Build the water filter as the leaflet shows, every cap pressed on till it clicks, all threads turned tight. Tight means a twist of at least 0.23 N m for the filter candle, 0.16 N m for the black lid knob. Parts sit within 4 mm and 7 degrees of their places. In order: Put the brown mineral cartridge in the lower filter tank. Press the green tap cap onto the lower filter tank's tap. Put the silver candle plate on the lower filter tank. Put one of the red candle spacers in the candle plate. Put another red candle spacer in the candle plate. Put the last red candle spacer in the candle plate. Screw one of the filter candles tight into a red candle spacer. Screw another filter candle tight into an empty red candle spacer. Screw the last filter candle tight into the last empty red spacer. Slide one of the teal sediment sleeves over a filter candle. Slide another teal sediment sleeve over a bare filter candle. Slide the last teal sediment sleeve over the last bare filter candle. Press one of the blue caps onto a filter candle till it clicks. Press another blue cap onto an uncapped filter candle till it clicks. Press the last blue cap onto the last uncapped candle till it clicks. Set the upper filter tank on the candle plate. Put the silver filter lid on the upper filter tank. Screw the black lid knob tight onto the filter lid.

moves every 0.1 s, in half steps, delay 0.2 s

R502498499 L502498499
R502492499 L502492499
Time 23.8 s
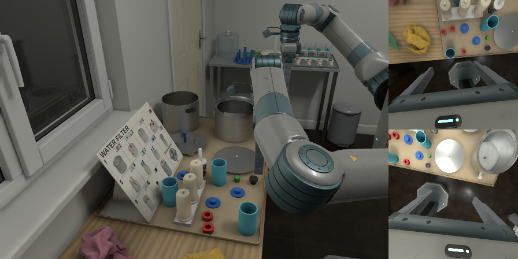C529 R584613536500600500520500598128e642560597 L541629434500600500520500598128e541582352

R502478499e496482498 L502478499e498484501
R503460498e496464498 L503460498e500466500
R502444496e496448498 L503446498e500450500
R502442496e496446498 L503442498e500448500
R503450498e494450499 L503450498e498454501
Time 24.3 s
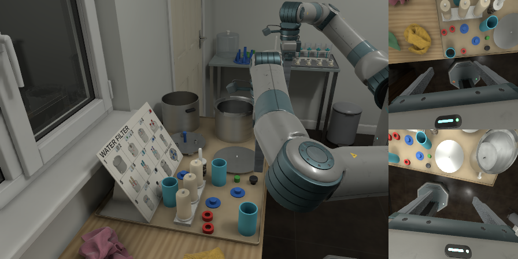C529 R584610536500600500521500598128e642558597 L541626434500600500520500598128e542580352

R502468499e496464501 L500468497e498468501
hold
hold
hold
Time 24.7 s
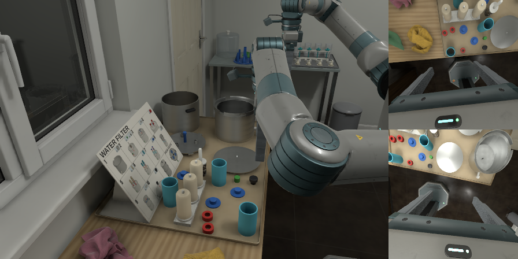C529 R585602536500600500521500598128e642549597 L541618434500600500520500598128e542571352

hold
hold
B501498500
B503492499
R502498499 B507482498
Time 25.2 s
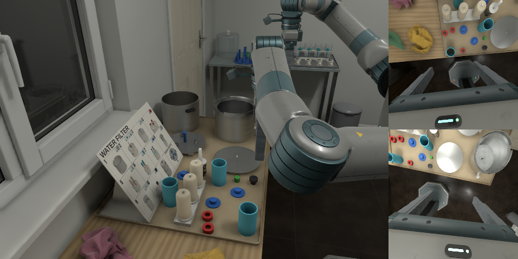C529 R584601536500600500521500598128e642549597 L541618434500600500520500598128e541571352

B511470496
B515459495
L503498510 B518450494
B520444494
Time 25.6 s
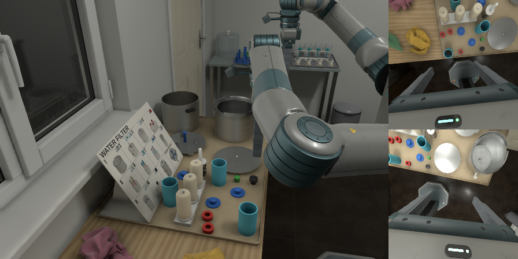C529 R584601542500600501521499598128e641548604 L540618441500600501521499598128e540571360

B521440493
B522437493
B523437492
B522439493
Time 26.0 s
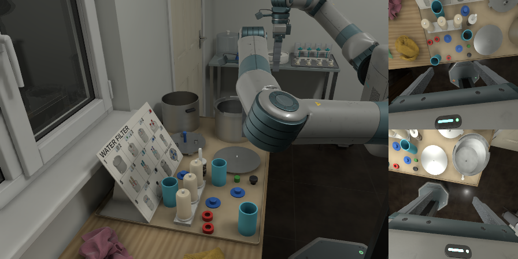C529 R582601570500600500523500597128e641548629 L537618469500600500523500597128e535571386

B521443493
B519448494
B516455494
B512465496
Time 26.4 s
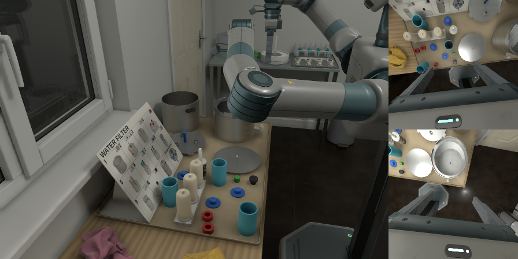C529 R581602599500600500525500597128e642548657 L534618499500600500525500597128e530571416

B509476497
B505487498
hold
hold
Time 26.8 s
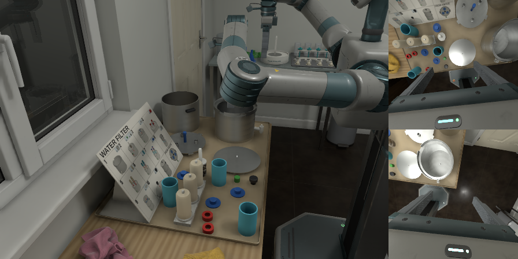C529 R582602617500600499526501596128e642548674 L533618518500600499526501597128e528571434

hold
hold
hold
hold
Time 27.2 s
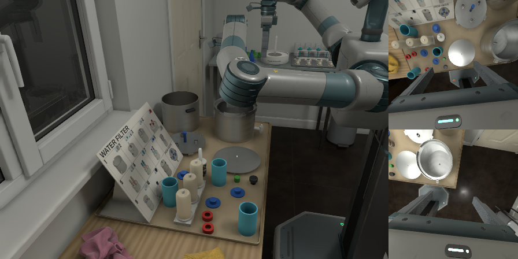C529 R582601616500600500526500596128e642548675 L532618517500600500526500597128e528571436

hold
hold
hold
R499498508 L499488496e502492499
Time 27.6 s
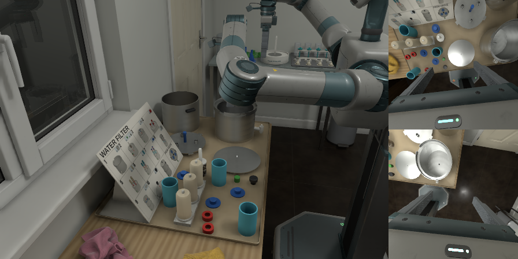C529 R581601618500600500526500596128e642548675 L532618519500600500526500596128e528571436

R494498525 L492482496e505480496
R484498552 L480492493e509472488
R477498575 L464514490500500500460
R471498597 L445546484500500500460
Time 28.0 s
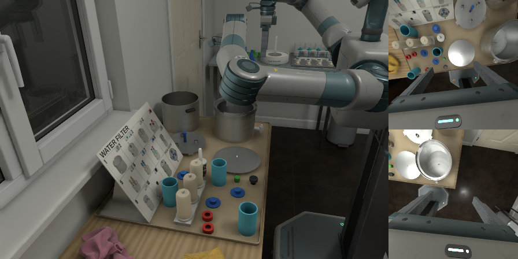C529 R581601619500600500526500596128e643549675 L532616518500600500526500597128e528569436

R465498610 L431576479500500500460
R463498616e513524510 L422598477500500500460
R461498618 L420608478501500502461
R467498611 L421610475
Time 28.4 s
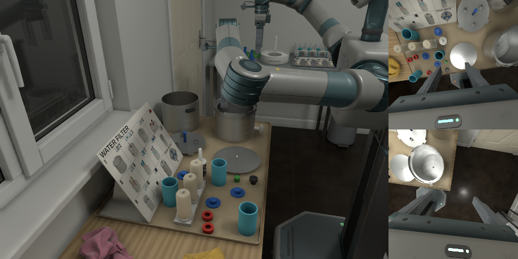C529 R576601633500600499526501596128e646554678 L524622516501600500526500597074e528571433

R471498603 L423610475
R476498587 L427608477e498560494
R481496570 L435604481e498554497
R485496549 L451592485e500546497
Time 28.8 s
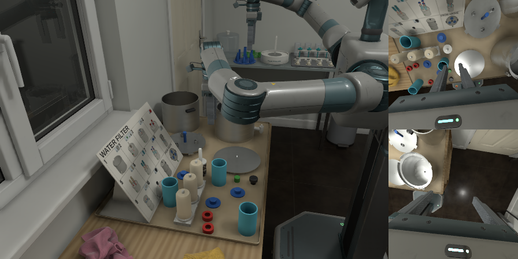C529 R570601652500600499526501596128e648558679 L511640513501600500526500597035e528582430

R491498532 L469578489
L482556493
L494538495
hold
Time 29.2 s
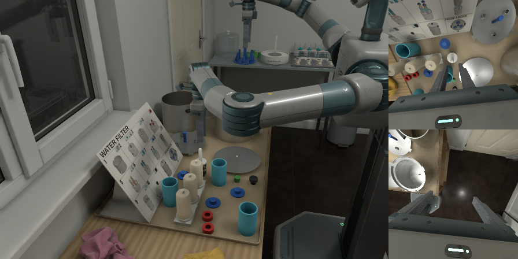C529 R567601663500600499526501596128e647559679 L501657510501600500526500596035e528590429

L502508499
hold
hold
hold
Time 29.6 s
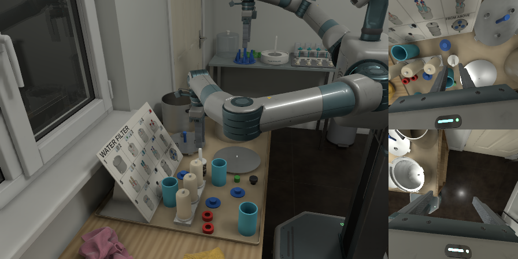C529 R567601664500600500526500596128e647559679 L500662510500600500526500597035e528593429

hold
hold
R502496496 L502496496
R504494495
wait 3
L503512498
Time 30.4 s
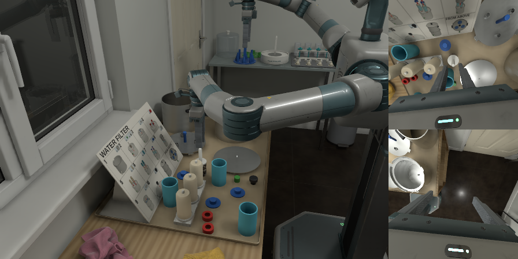C529 R567601663500600500526500596128e647559679 L500662510500600500526500597035e528593429

L502528499
L500546497
L500554497
L502552499
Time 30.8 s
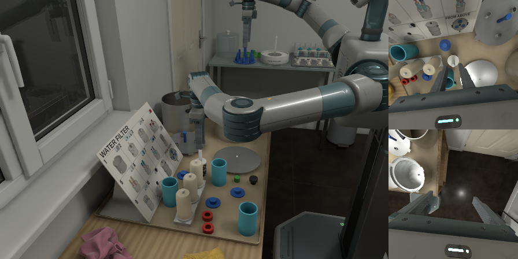C529 R567601663500600500526500596128e647559679 L500664510500600500526500597035e528594429

L502544499
L502532499
L500520497
L502512496
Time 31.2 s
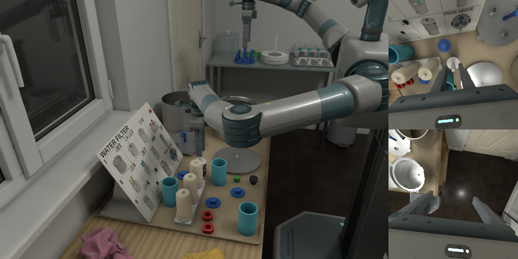C529 R567601663500600500526500596128e647559679 L500673510500600500526500597035e528599430

hold
hold
L502498499500500500466
hold
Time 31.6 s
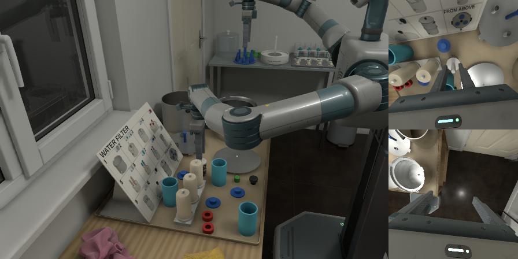C529 R567601663500600500526500596128e647559679 L500675510500600500526500597035e528600430

hold
hold
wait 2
L502482499
L502464499
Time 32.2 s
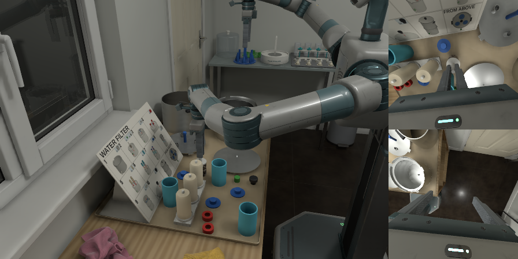C529 R567601663500600500526500596128e647559679 L500675510500600500526500597013e528600430

L504430502
L510406510
L522388536
L536388560
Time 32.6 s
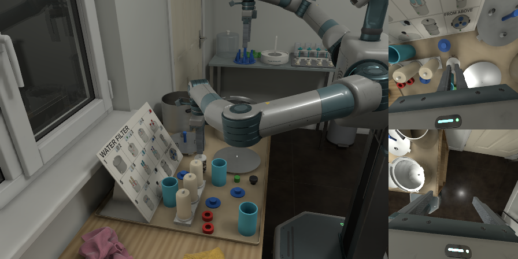C529 R567601663500600500526500596128e647559679 L500669510500600500526500597013e528598430

Re494502499 L549398584e482444572
L557412597e482448585
L561424607e483456596
L564432610e486462604
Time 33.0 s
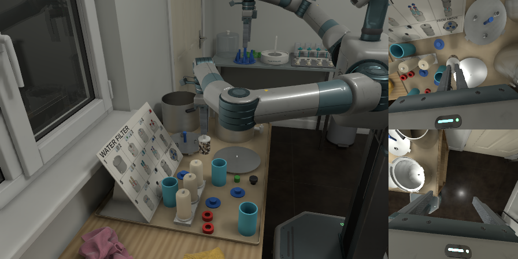C529 R567601663500600500526500596128e647559679 L506651521500600500526500597013e526589436

L566438613e491462610
L566440613
L567440615
L566440616
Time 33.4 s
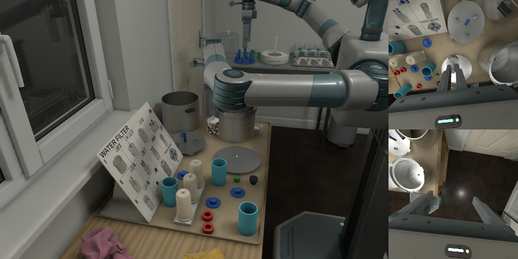C529 R567601663500600500526500596128e647559679 L516640539500600500526500597013e523582453

L567444617
L567448617
L570452618
L570458618
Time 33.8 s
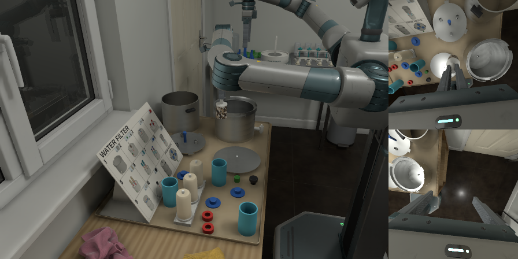C529 R567601663500600500526500596128e647559679 L527631559500600500526500597013e524575472

L569470621
L567488617
L561516602
L548542582
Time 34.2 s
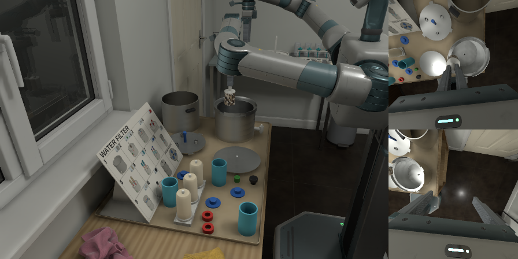C529 R567601663500600500526500596128e647559679 L538625579500600499526501596013e529570493

L532576551503500500500
L518602527
L509620511
L504624502
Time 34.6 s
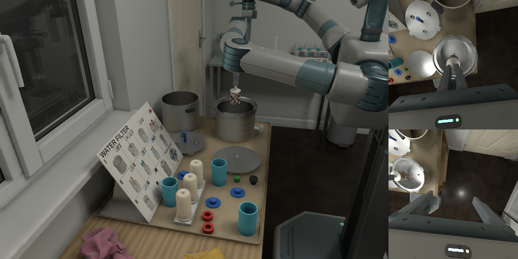C529 R567601663500600500526500596128e647559679 L545633593500600500526500597013e535573508

L502610499
L503590498
L503564498
L502542496
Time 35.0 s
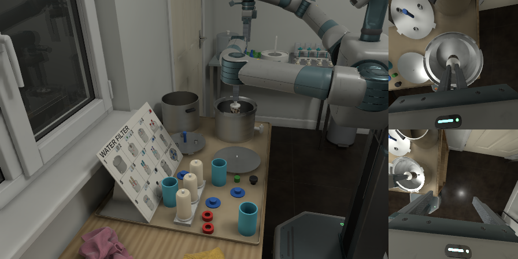C529 R567601663500600500526500596128e647559679 L546653594500600500526500597013e534585509

L500522497
hold
hold
hold
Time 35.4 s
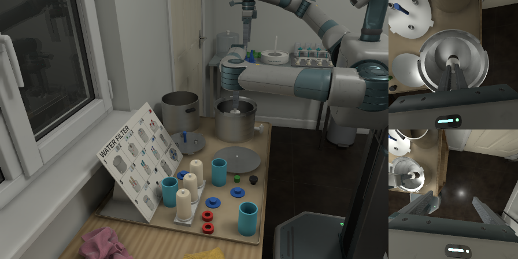C529 R567601663500600500526500596128e647559679 L546661594500600500526500597013e534590509

L502508496
L501522494
L501536494
L499544496
L500544497
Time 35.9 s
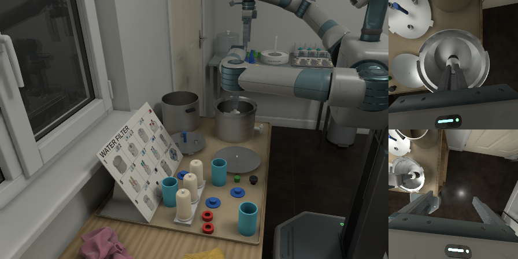C529 R567601663500600500526500596128e647559679 L546662594500600500526500597013e534591509

L502536499
L502524499
L503516498
hold
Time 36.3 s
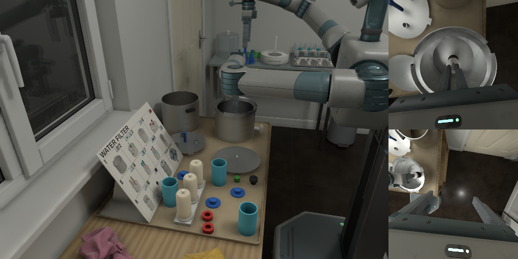C529 R567601663500600500526500596128e647559679 L545670594500600500526500597013e534596509

hold
hold
hold
L500498497500500500515
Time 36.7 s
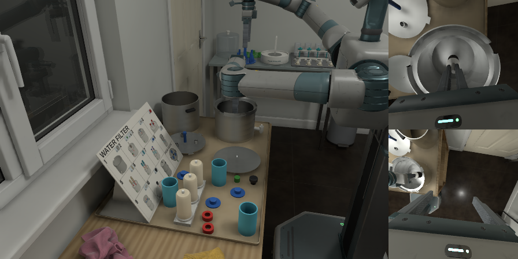C529 R567601663500600500526500596128e647559679 L546672594500600500526500597013e534597509

hold
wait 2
L503490498
L503478498
L502452496
